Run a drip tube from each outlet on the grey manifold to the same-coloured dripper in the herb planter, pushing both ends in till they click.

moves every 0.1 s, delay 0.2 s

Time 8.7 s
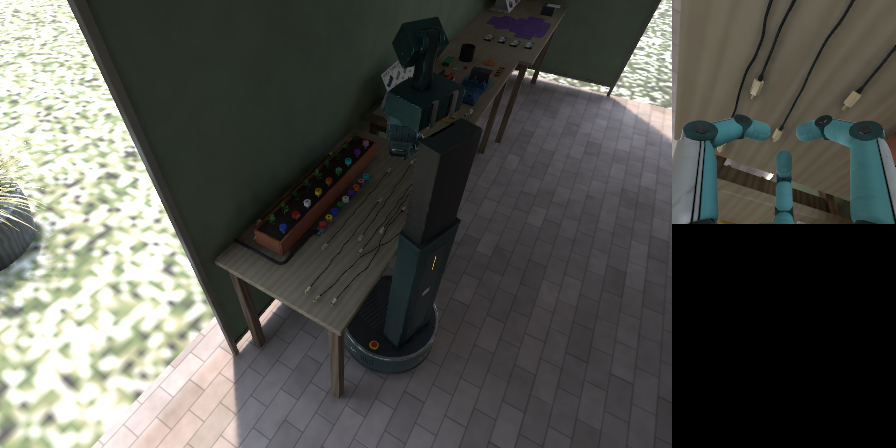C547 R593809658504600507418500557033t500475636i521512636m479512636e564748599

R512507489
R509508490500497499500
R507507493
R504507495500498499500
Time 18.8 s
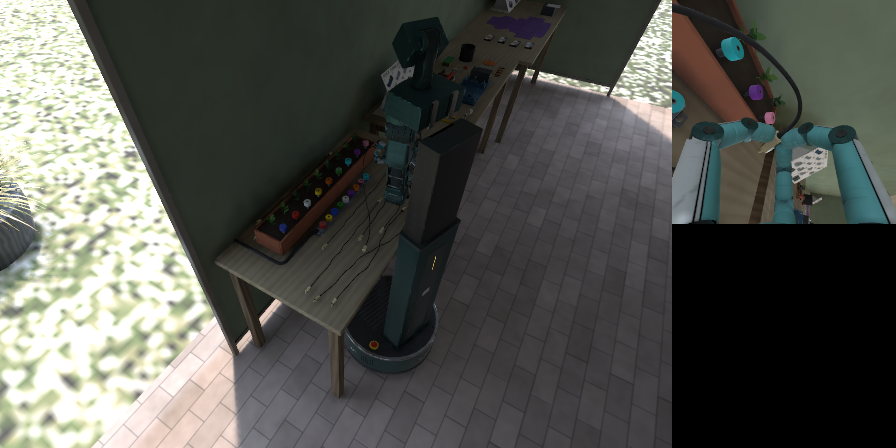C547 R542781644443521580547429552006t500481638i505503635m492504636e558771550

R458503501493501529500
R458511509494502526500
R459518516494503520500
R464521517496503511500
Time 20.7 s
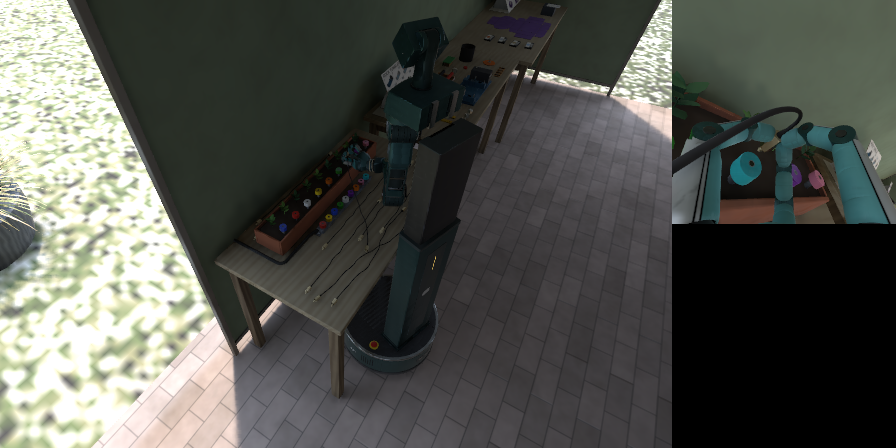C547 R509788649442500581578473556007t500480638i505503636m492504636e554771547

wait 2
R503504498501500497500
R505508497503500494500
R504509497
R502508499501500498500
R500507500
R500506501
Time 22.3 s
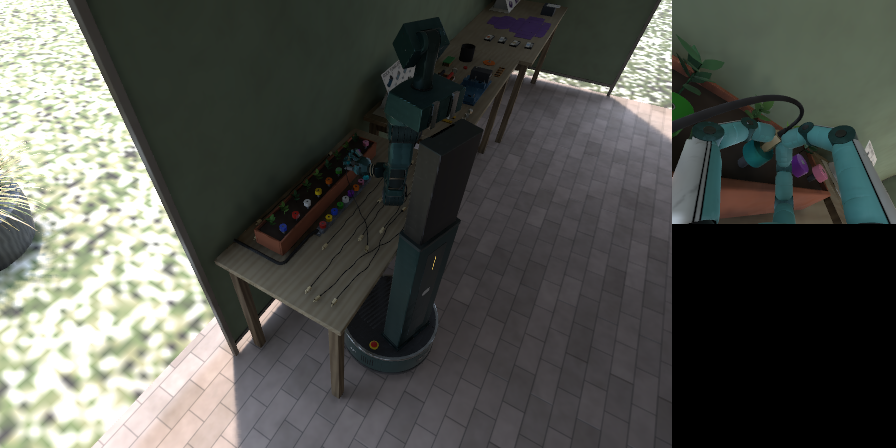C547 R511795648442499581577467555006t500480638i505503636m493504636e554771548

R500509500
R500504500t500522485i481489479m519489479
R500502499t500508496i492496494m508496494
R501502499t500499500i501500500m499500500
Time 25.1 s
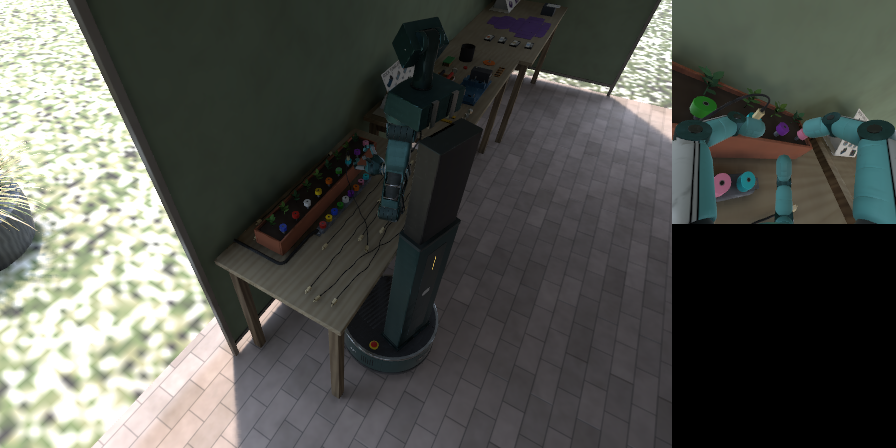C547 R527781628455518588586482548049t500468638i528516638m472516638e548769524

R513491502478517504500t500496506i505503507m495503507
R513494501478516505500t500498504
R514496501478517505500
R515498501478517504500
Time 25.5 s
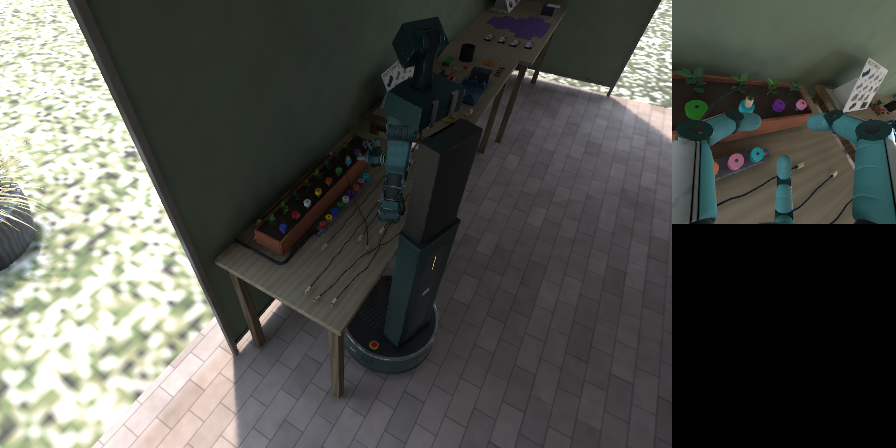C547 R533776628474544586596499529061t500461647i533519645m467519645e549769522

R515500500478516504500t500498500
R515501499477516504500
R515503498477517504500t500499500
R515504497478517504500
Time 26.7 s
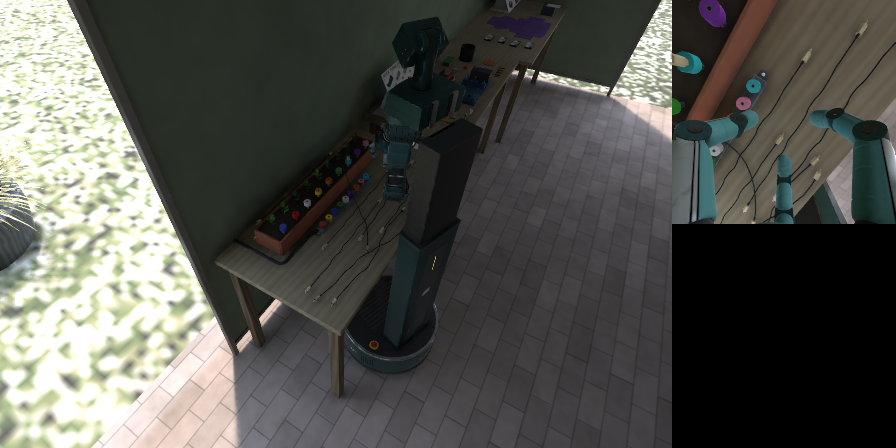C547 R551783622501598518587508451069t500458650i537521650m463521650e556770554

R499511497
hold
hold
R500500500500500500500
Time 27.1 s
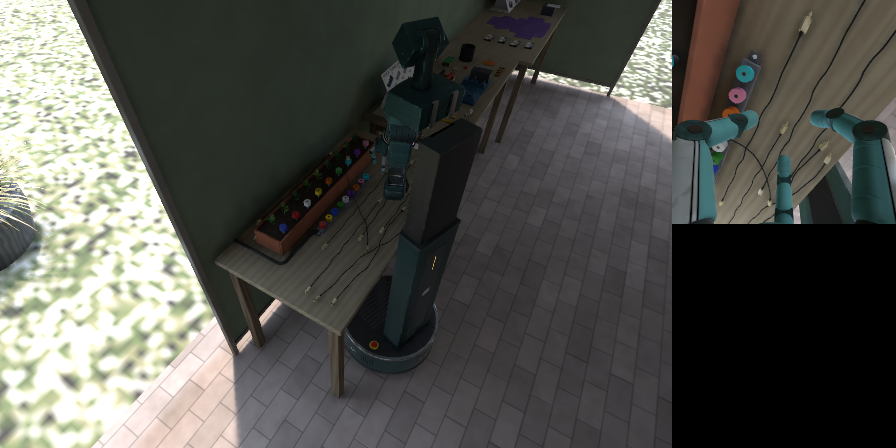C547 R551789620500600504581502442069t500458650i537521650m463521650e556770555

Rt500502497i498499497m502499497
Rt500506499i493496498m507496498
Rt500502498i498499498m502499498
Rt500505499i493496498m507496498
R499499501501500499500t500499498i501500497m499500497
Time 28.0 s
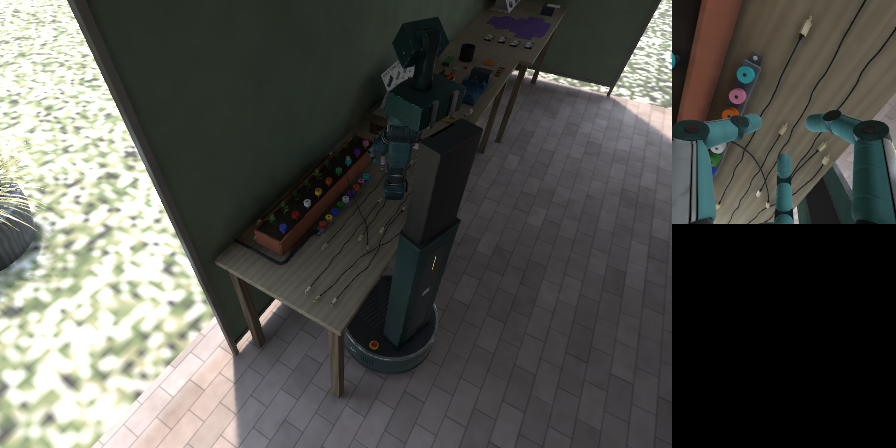C547 R549788621505600506583499444057t500463645i531518644m468518645e556770555

R467493496510484478500t500509497i488493493m512493493
R468494491511483479500t500499498i503502500m497502500
R470495486511482480500t500495499i506504500m494504500
R473495482511482481500i510506502
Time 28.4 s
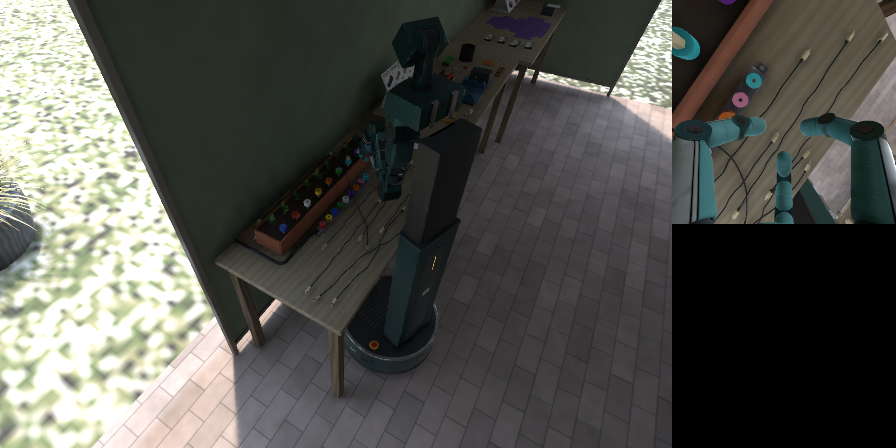C547 R538784621531592522590479461037t500471642i522513640m478513640e551770555

R477495480512482482500
R480494480512481482500
R483493479512480482500t500501499
R485493480512480483500t500501500
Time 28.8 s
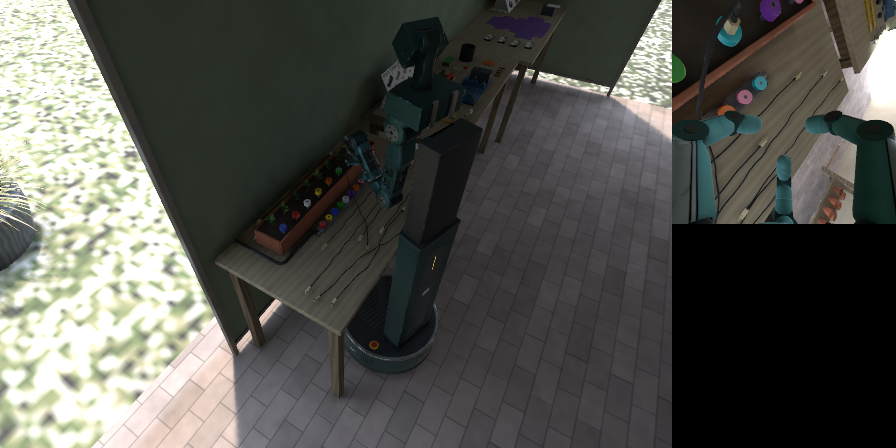C547 R527781615546575547589459479056t500463642i531518642m469518642e550771546

R488492481512480484500t500500501
R489491482512479484500t500499501
R490490483513479485500
R490489484513479485500
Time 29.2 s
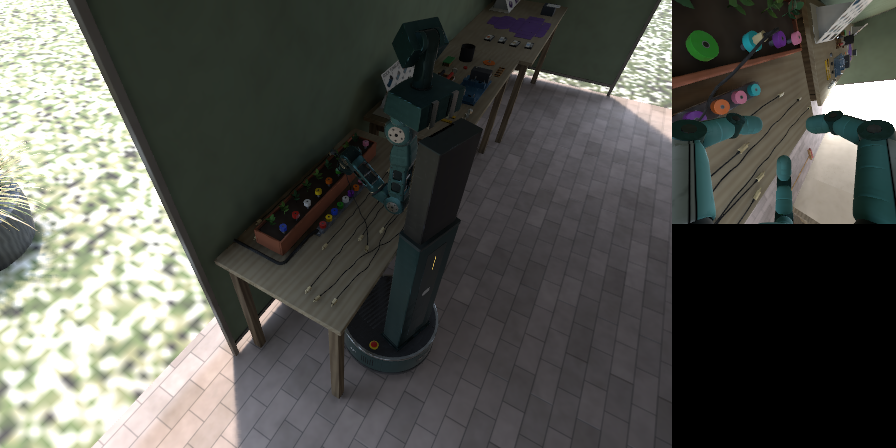C547 R521777607545553572579439495056t500464642i531518642m468518642e557771539

R491489485513479486500
R490489486513478486500
R490489486513478486500
R490488486513479486500
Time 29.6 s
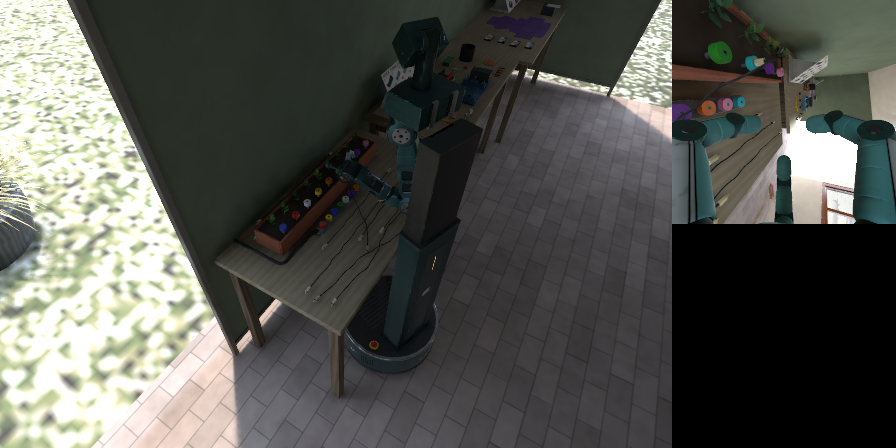C547 R517772601528529591564423505056t500463642i531518642m468518642e569770538

R489488486513479486500
R488489485513478486500
R488490485514478487500
R488491484514478487500
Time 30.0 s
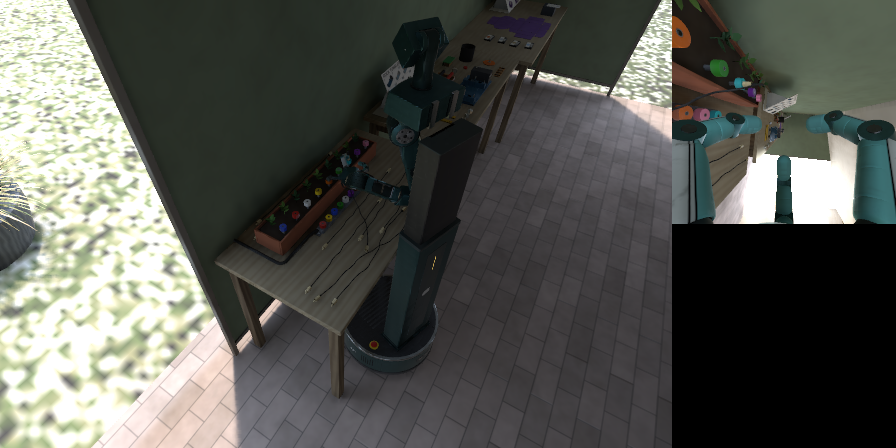C547 R511766595501508600545411506056t500463642i531518642m468518642e580767542

R488492483514478487500
R487492482514478487500
R488494482514479487500
R488495480514479487500
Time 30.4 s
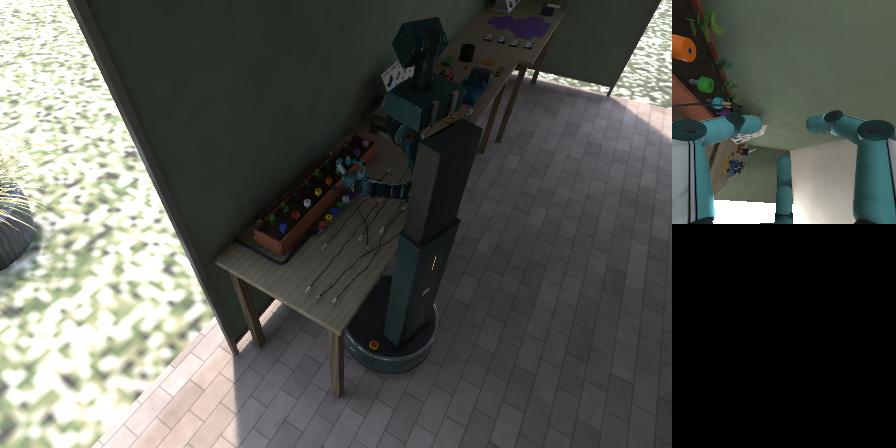C547 R505762588469491595526403499056t500463642i531518642m468518642e589764550

R488497479514479487500
R489498479515479487500
R490500478515479487500
R491502477515479487500
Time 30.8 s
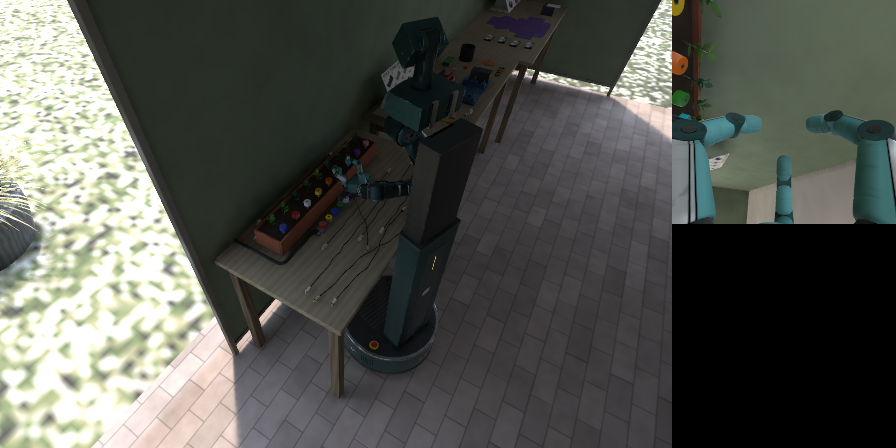C547 R499760579439482578509402484056t500463642i531518642m468518642e594759560

R493503476516479487500
R494505476516479487500
R495507476516479487500
R497509476516480488500
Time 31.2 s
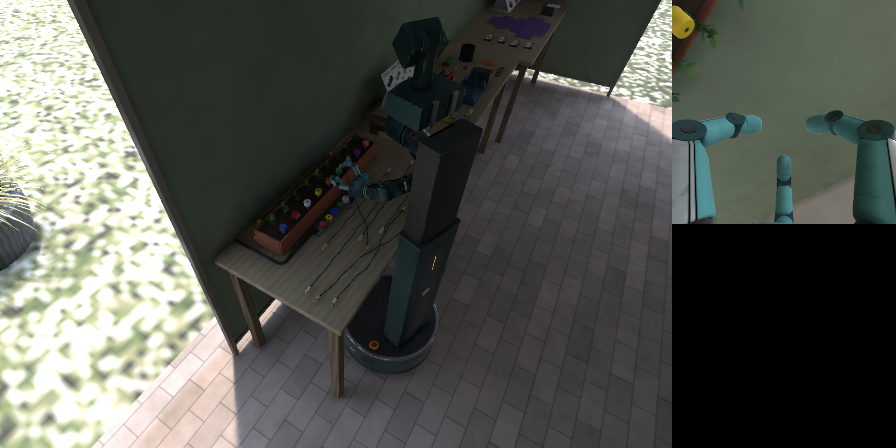C547 R495761569416482551498407463056t500463642i531518642m468518642e596754571

R499511476517480488500
R500513477517480487500
R501514477517481487500
R503515478517481487500t500501499
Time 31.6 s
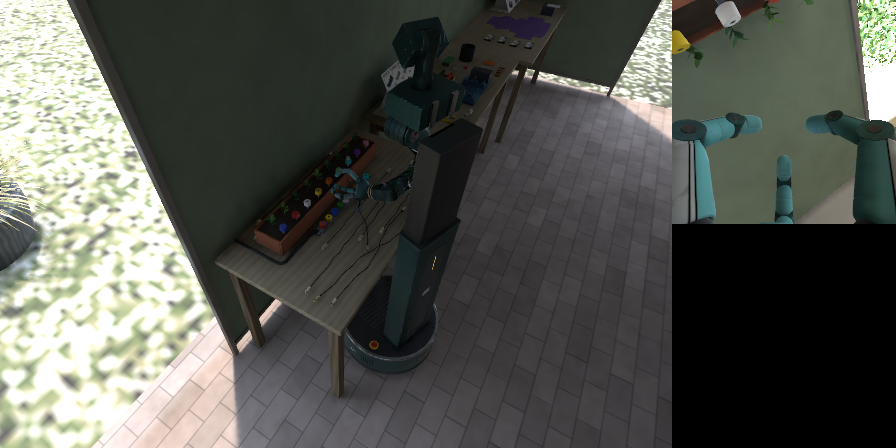C547 R493765558403490520496419441056t500463642i531518642m468518642e595749582

R505517479518480488500i499500499m501499499
R507519480518481488500t500502497i498499497m502499497e485491522
R509520481518481488500t500503499i495497499m505497499e472493528
R510521483518481488500t500501499i499499497m501499497e474493523
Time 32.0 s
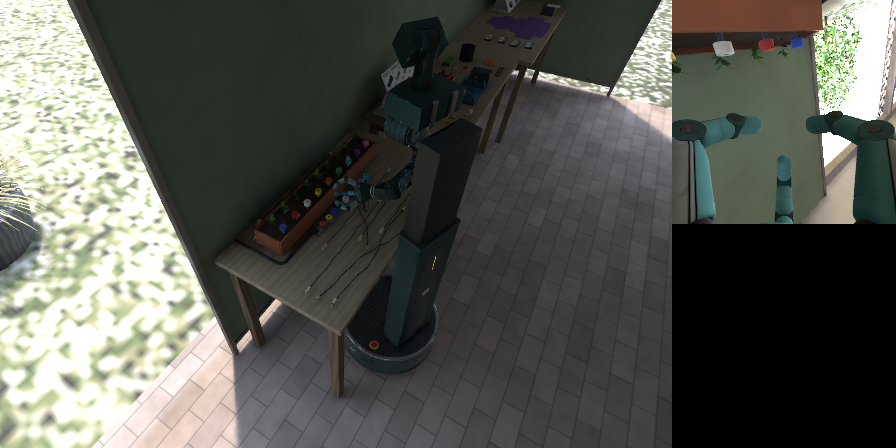C547 R494772548401507491502437422055t500464641i531518641m469518641e594745588

R510522484518481488500t500503499i497498499m503498499e496494509
R511521486518483489500t500507498i490494495m510494495e510496498
R509513491512489493500t500500498i501500499m499500499e510498496
Rt500503498i495497496m505497496
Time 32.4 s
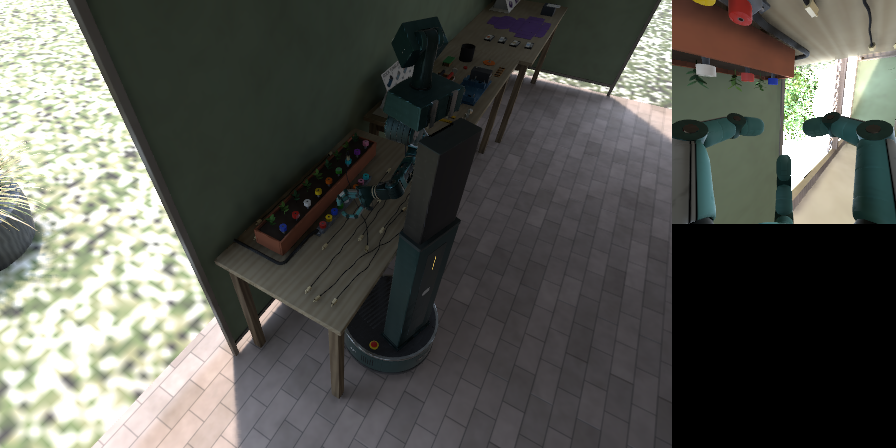C547 R498782540409530470516457411048t500467639i527516639m472516639e586742597

R501500499t500496500i506503501m494503501
Rt500498500
R500502499501499499500t500498499i504502500m496502500
R506509495507492495500e504498499
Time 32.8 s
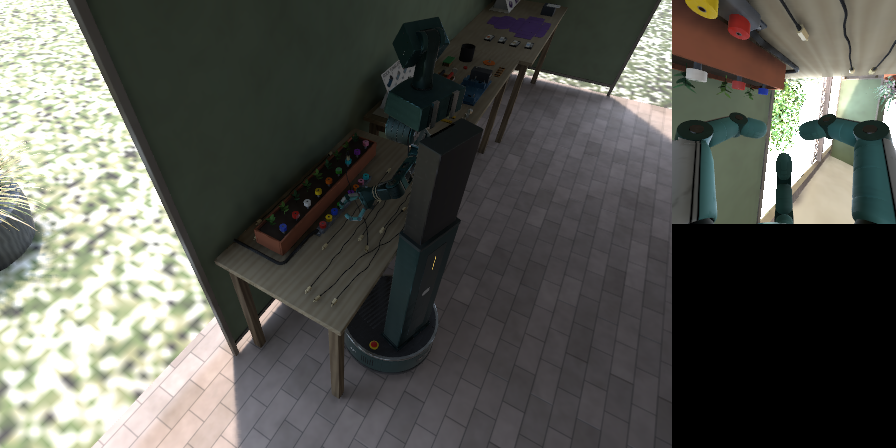C547 R500784538413536466520463409043t500469638i525514637m475515637e588742596

R513518490514485491500t500502499i499499499m501499499e506498498
R517522489518482489500t500503498i496498498m504498498e500499501
R517523490519481489500t500502500i498499500m502499500e496500502
R517523492519480489500t500502499i496498498m504498498e506501495
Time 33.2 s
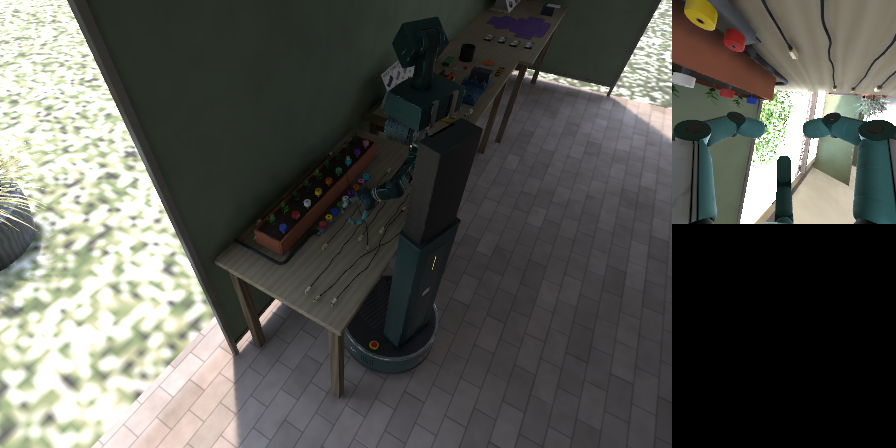C547 R504790535422548461530473408046t500468636i527516636m473516636e589741596

R518523493519480489500t500508497i490494495m511494495e515503487
R519521493519480489500t500502500i499499500m501499500e505504493
R519519493518480490500t500505499i496498499m504498499e479505507
R518518493518479490500t500498503i504502504m496502504e463507514
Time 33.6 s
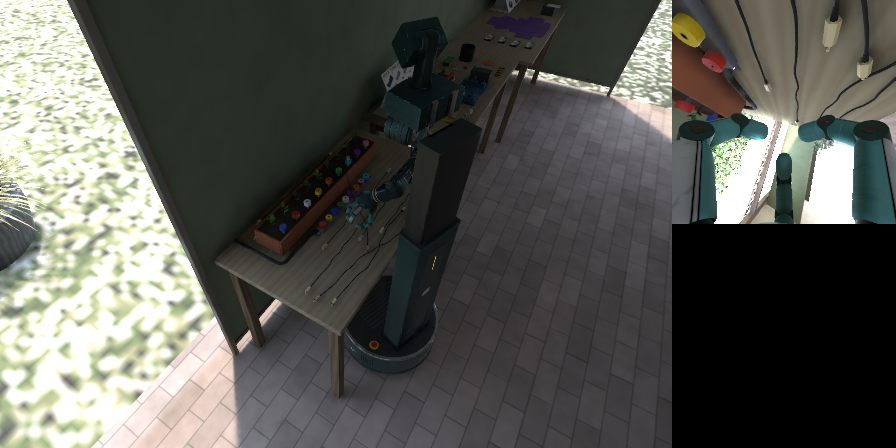C547 R512800532443570458552491415032t500474634i520512633m480512633e592742594

R517518494518479490500t500500502i502501503m498501503e467509508
R516516494518479490500i502501502m498501502e481511498
R517514493517478490500t500501500
R516511491516477491500i499500500m501500500
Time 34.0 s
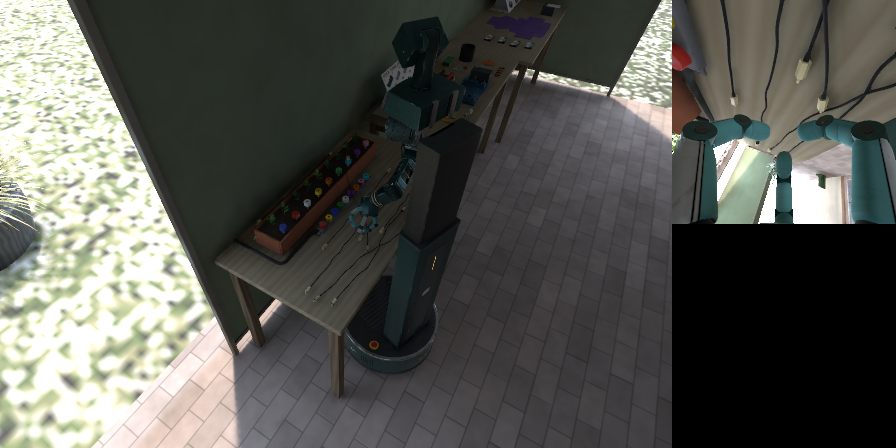C547 R520808529467587464575502434035t500474637i522513636m478513636e581745597

R514509491516477492500
R511508491515478493500
R508506490513479493500
R504505491510482495500
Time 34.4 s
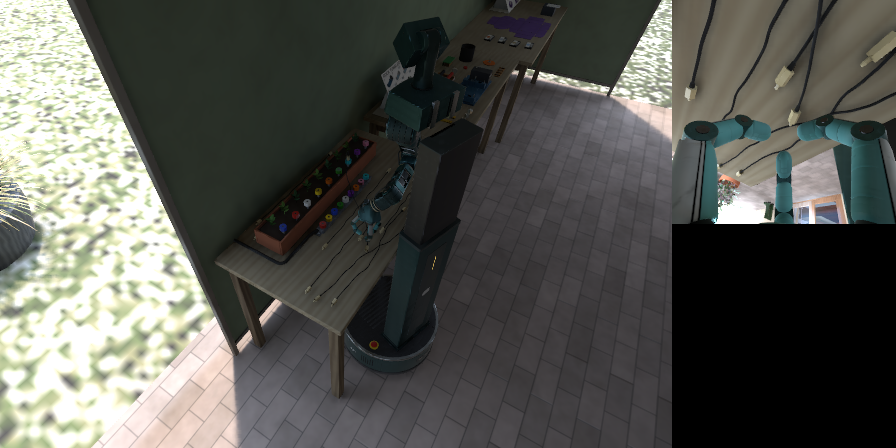C547 R527813526488597479593503462034t500475636i522513636m478513636e577750592

R502504492506487497500
R502503495503493498500
hold
hold
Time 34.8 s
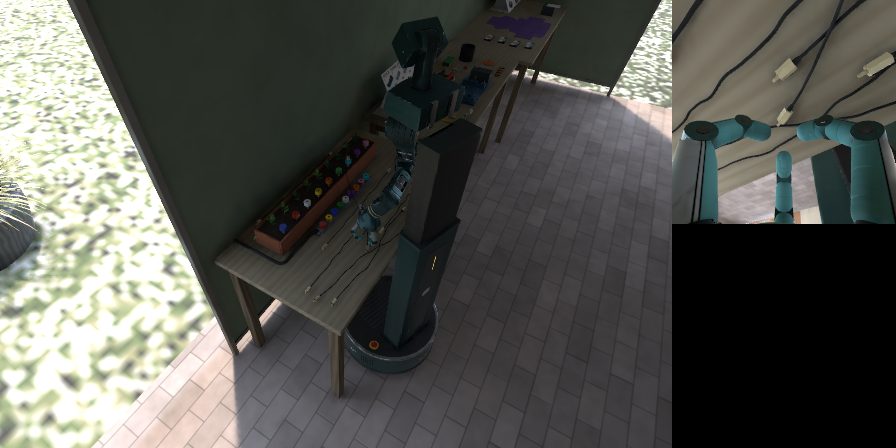C547 R528815523498599490599501485034t500475636i522513636m478512636e574755587

hold
R500512502
R501523503500501500500
R501527503
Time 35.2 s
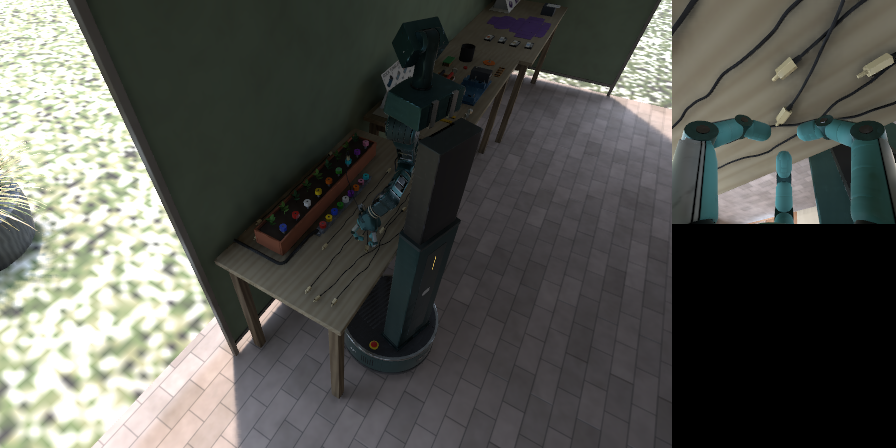C547 R529815523498599490599500485034t500475636i522513636m478512636e574756586

R500524501
R500518500
R500513500
R500508500
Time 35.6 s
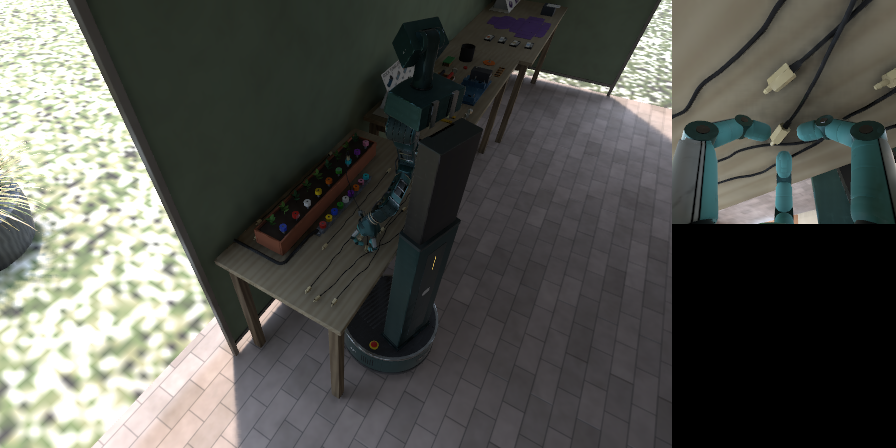C547 R529826524499600490599500485033t500475636i522513636m478512636e574756586

R500504500
R500502500
hold
hold
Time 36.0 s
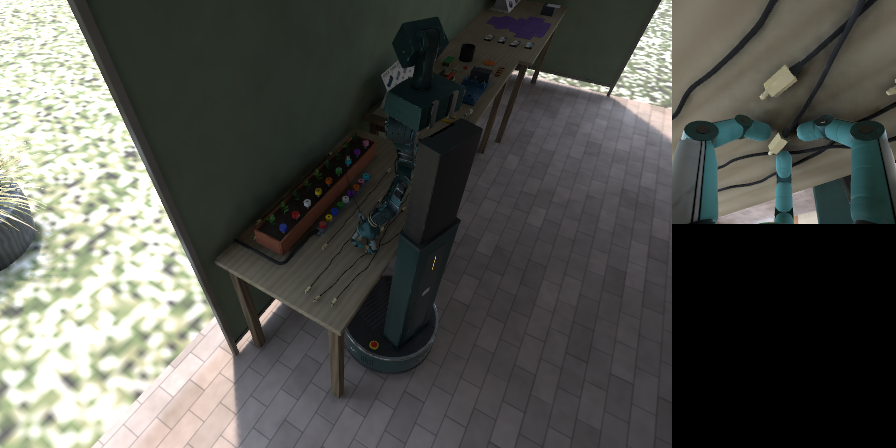C547 R529829524498599490599500485033t500475636i522513636m478512636e574756585

Rt500502500i498499500m502499500
Rt500505500i496498500m504498500
Ri496498500m504498500
Rt500504500i496498500m504497500
Rt500503500i496498500m504497500
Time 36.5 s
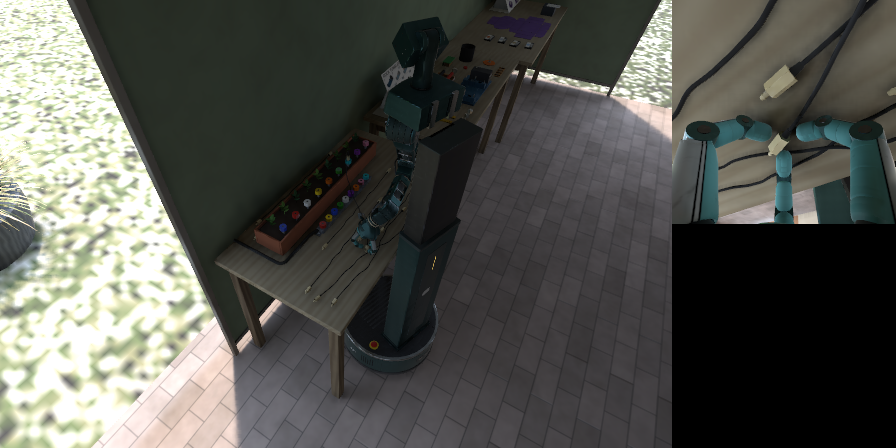C547 R529829524498599490599500485030t500477636i520512636m480512636e574756585

Rt500503500i496498500m504497500
Rt500503500i496498500m504497500
Rt500499500i496498500m500500499
Ri496498500m500500499
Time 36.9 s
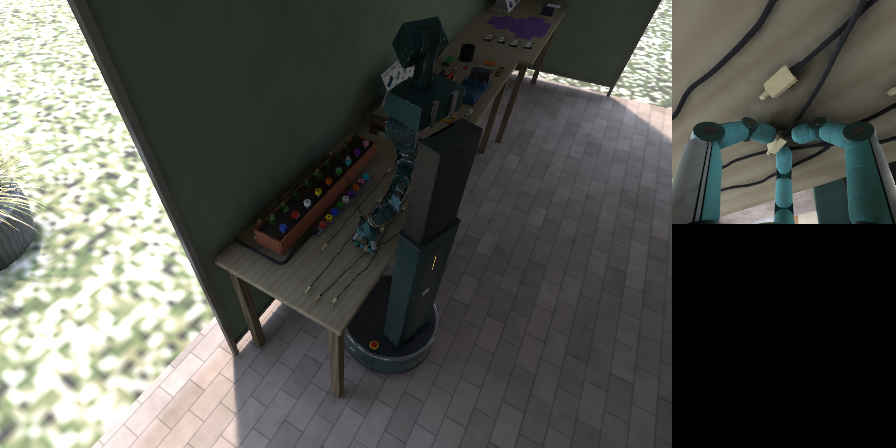C547 R529829524498599490599500485020t500481637i516509636m484509637e574756585

Ri496497500
Ri498499500
Rt500505498i495497496m505497497
R500499500t500506497m506496496
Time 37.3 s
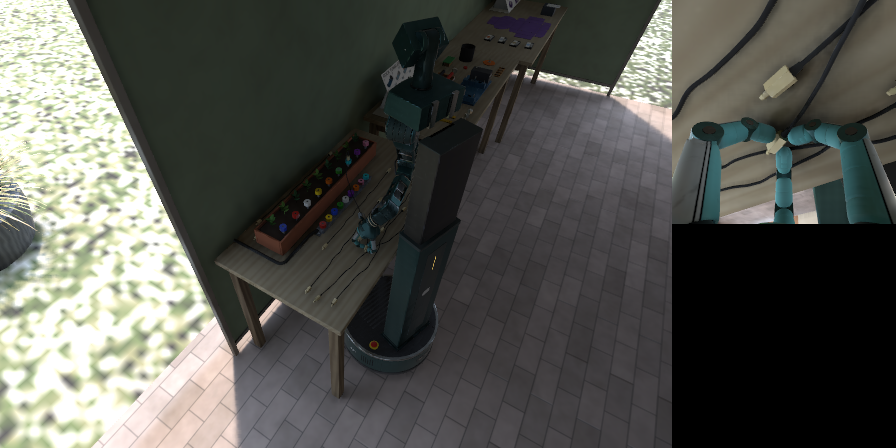C547 R529829524498599490599500485018t500480637i512507637m484509636e574756585

R500497500
R500495500t500504498i497498498m503498498
R500490500m503498499
R500484500t500505497i496498498m504498498
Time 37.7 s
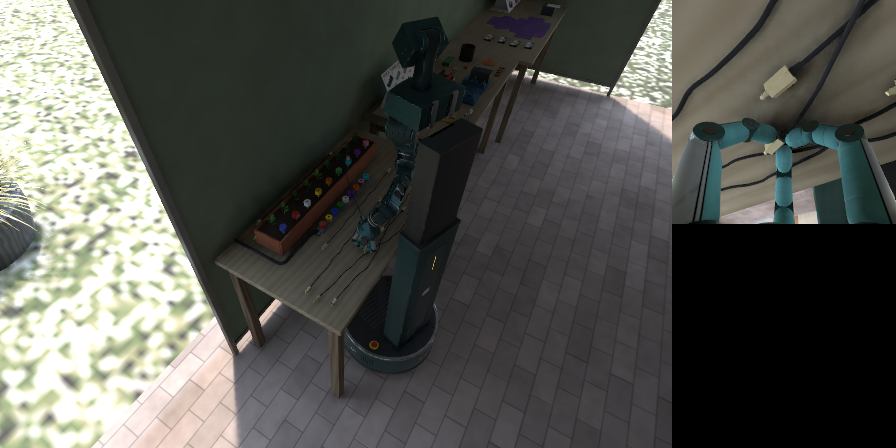C547 R529829524498599490599500485013t500482636i510506635m487507635e574756585

R500479499t500506497m505497498
R500479500i495497497m505497497
R500487500t500507496i494497496m506496496
R500495500t500508496i494496496m507496496
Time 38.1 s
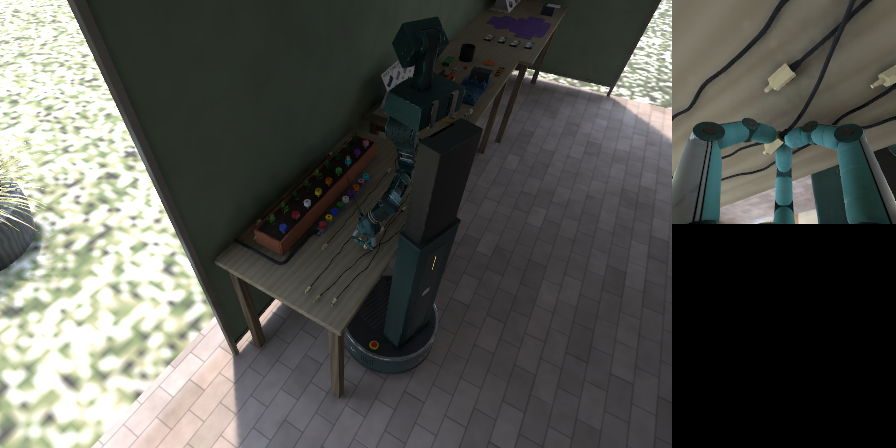C547 R529823524498599490599500485012t500482637i509505635m488507635e574756586

Rt500509495i493496495m507496495
Rt500510495i493496495m508496495
R499500500500501500500t500511494i492495494m508495494
R496497498500506497500i491495493m509495493
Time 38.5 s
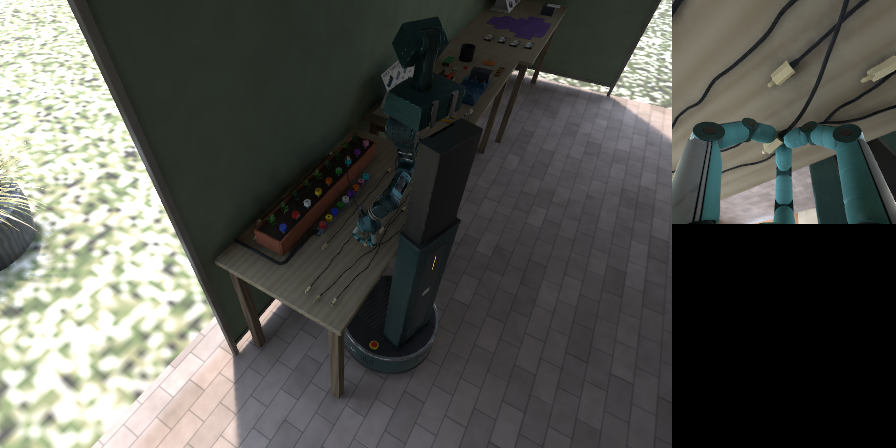C547 R529819524498600490599500485011t500481637i508505635m489506635e574755587

R493493497500512493500t500512493m510494492
R491492495499518489500i490494492
R490494494497521485500t500513492m511494491
R489495494493522483500t500514492i489494491
